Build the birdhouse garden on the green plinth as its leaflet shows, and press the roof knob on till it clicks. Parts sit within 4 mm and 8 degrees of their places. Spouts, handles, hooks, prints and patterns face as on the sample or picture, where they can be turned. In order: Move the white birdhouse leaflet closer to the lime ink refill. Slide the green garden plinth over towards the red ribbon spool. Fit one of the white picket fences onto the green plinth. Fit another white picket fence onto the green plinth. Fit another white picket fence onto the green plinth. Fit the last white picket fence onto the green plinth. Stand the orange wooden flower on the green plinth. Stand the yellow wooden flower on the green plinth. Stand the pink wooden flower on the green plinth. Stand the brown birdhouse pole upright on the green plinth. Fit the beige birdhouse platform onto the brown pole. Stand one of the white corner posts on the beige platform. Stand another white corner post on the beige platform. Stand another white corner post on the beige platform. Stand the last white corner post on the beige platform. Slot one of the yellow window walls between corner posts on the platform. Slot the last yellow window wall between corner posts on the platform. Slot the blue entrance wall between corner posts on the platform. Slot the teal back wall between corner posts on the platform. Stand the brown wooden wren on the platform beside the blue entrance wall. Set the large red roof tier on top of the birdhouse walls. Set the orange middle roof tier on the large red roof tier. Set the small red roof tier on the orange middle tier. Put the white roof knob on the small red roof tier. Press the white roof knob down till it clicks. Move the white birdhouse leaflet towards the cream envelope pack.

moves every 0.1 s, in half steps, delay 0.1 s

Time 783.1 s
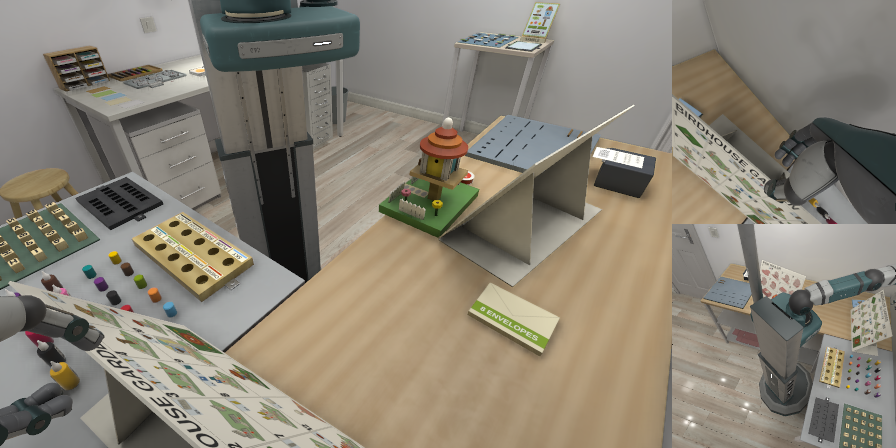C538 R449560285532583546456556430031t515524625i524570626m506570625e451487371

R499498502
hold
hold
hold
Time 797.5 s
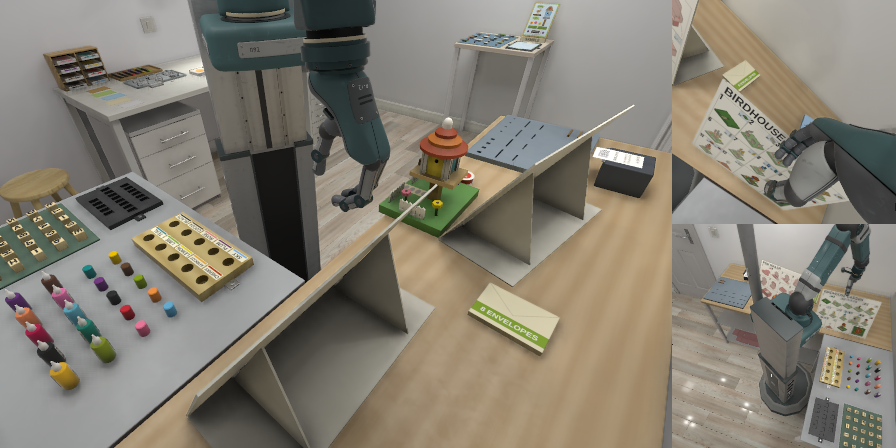C538 R499557345460587530561550438031t515524624i524570625m506570625e478435404

done
